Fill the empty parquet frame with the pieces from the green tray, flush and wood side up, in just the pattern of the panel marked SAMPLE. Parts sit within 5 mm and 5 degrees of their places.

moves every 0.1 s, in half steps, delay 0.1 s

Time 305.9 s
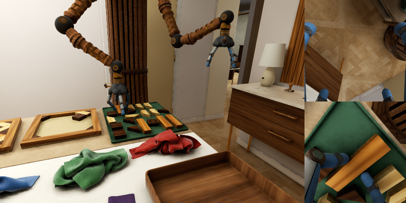C518 R445601533500600501594500533043t500468678i642500661m500530678r359500662e362468547 L617525549500600500410500456195t500610679i610500679m500390679r390500679e551489622

R501500501i503500497m500503502r497500497
Rt500497502i503500497m500506503r494500494
Ri505500496m500503501
Rt500503500m500497500
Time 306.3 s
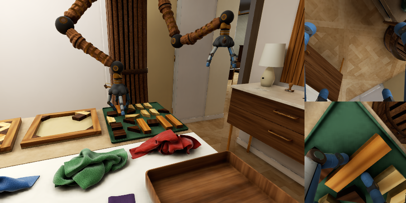C518 R445602533500600500594500533045t500468679i640500663m500532679r360500663e363468547 L617525549500600500410500456195t500610679i610500679m500390679r390500679e551489622

Rt500506500m500494500
hold
Rt500502499m500497499r494500495
Rt500506497i500500499m500491496r496500497
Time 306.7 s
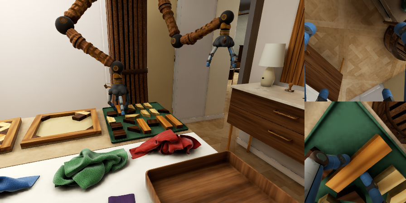C518 R445602533500600500594500533037t500472680i644500659m500528680r360500663e363468547 L617525549500600500410500456195t500610679i610500679m500390679r390500679e551489622

Rt500510494i496500503m500485492r501500501
R499498501t500512494i492500506m500483491r507500506
R499490501t500512494i492500506m500483491r509500507
R500480503i495500504r509500507
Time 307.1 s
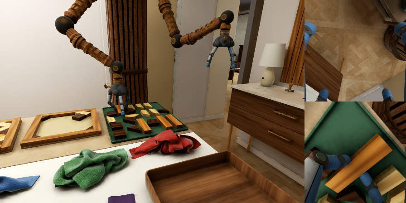C518 R444602533500600500594500533034t500473678i634500667m500527678r361500664e362468547 L617525549500600500410500456195t500610679i610500679m500390679r390500679e551489622

R500470503i498500501r507500505
R497464500r507500505
R492464497500502500500r504500502
R482470492500504500500i502500498r503500502
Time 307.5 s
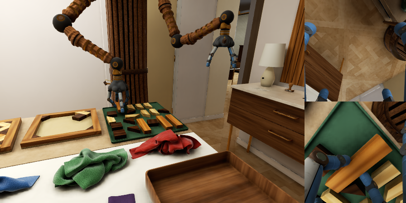C518 R444595533500600500594500533034t500473678i626500673m500527678r370500670e360466546 L617525549500600500410500456195t500610679i610500679m500390679r390500679e551489622

R467478484500510500500
R452484477500514500500r505500503
R432488464500518500500r503500502
R418492458500524500500
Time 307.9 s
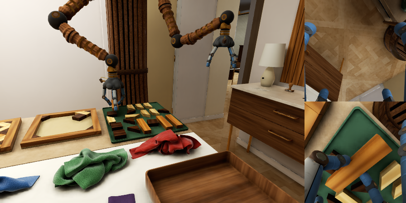C518 R433590526500600500597500523034t500473678i623500675m500527678r374500673e350460548 L617525549500600500410500456195t500610679i610500679m500390679r390500679e551489622

R411496454500526500500r501500500
R409498453500526500500r500500499
R409498453500526500500
R410496452500526500500r504500502
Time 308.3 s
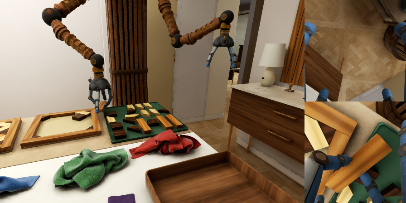C518 R415590517500600500600500505034t500473678i623500675m500527678r375500673e342456552 L617525549500600500410500456195t500610679i610500679m500390679r390500679e551489622

R410496452499526501500r507500503
R410498452499526501500
R409498453500526500500
R410498455500524500500r503500502
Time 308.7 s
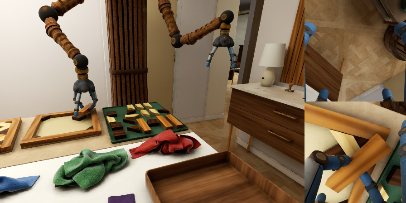C518 R395590505500600500599500484034t500473678i623500675m500527678r382500676e335453557 L617525549500600500410500456195t500610679i610500679m500390679r390500679e551489622

R416498455499524501500
R421500461499522501500
R436504469499518501500
R453508478499514501500e507502493
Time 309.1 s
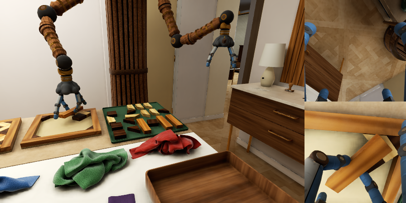C518 R376591495500600500594500467034t500473678i623500675m500527678r384500677e331451560 L617525549500600500410500456195t500610679i610500679m500390679r390500679e551489622

R471510486499510501500
R485510492
R496506498
hold
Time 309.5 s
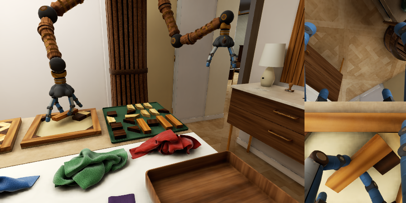C518 R370594492500600500592500462034t500473678i623500675m500527678r384500677e332452559 L617525549500600500410500456195t500610679i610500679m500390679r390500679e551489623

hold
hold
R500502503500502500500
R501506501
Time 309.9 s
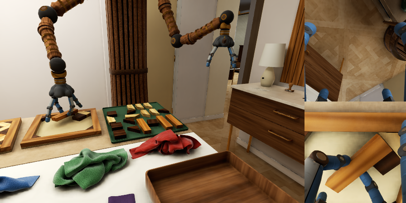C518 R370594492500600500592500461034t500473678i623500675m500527678r384500677e333453559 L617525549500600500410500456195t500610679i610500679m500390679r390500679e551489623

R501508501
R500510503
R503508506
R504504504
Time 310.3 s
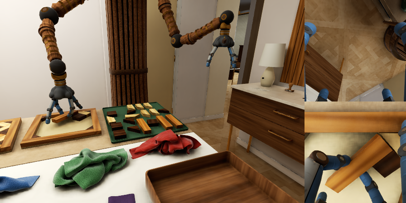C518 R370597492500600500592500461034t500473678i623500675m500527678r384500677e334454559 L617525549500600500410500456195t500610679i610500679m500390679r390500679e551489623

R504500504
R503498506
R503498506
hold
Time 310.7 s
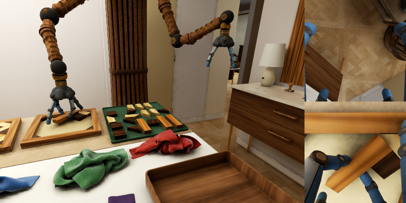C518 R371597492500600500592500461034t500473678i623500675m500527678r384500677e334455559 L617525549500600500410500456195t500610679i610500679m500390679r390500679e551489623

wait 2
R500498503t500506497i503500498m500491496
Rt500499500i501500500m500499500
Rm500501500
R501494501t500499500m500502500
R501486501t500499499m500502499
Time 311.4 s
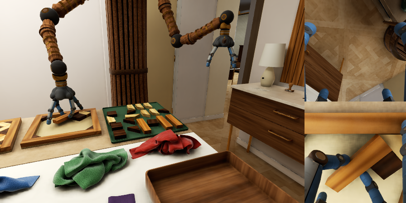C518 R371598493500600500592500461038t500471679i623500675m500528679r384500677e335455559 L617525549500600500410500456195t500610679i610500679m500390679r390500679e551489623

R503480503t500498500i503500498m500503500r496500498
R511480503500496500500t500497500i512500492r484500491
R525482501500492500500t500498501i516500489r479500487
R545484499500486500500i516500489r480500487
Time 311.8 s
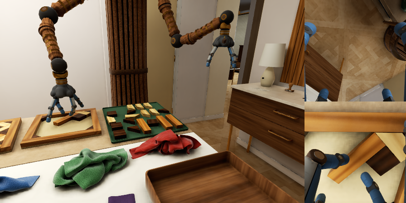C518 R373594493500600500593500463042t500469678i629500671m500531678r376500673e333453559 L617525549500600500410500456195t500610679i610500679m500390679r390500679e551489623

R565486497500478500500i512500490m500501500r485500489
R586490497500470500500t500499500i506500495r490500492e536498453
R605494496500464500500i505500496r493500494e549500444
R614496494500462500500i505500496e559506443
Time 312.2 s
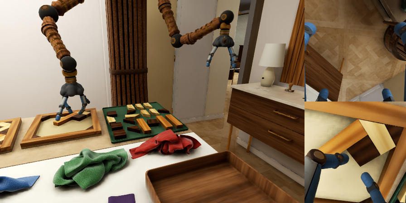C518 R389592492500600500598500481044t500468679i641500662m500531679r357500660e337452553 L617525549500600500410500456195t500610679i610500679m500390679r390500679e551489622

R618496495500462500500i504500496e565508443
R618496495500460500500e570508444
R618498495500460500500e576508447
R611500496499464499500e579506450
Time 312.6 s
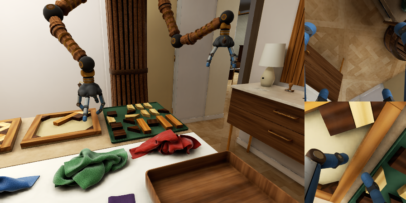C518 R415592490500600500599500512045t500468679i645500658m500532679r355500658e351453541 L617525549500600500410500456195t500610679i610500679m500390679r390500679e551489623

R602502496499466499500e578508458
R584504497500472500500
R565510500500480500500
R540512499499488499500
